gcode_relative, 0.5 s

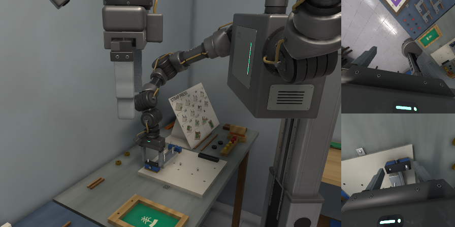R 431 -210 68, 0 0 -100, 86 -52 0, 78. L 428 477 587, 0 0 -100, 0 -100 0, 110. Base. Camera 381 856 703, -3 -93 -36, -100 2 2

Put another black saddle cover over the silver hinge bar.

T1 G91 G1 X-0.6 Y-0.5 Z35.1
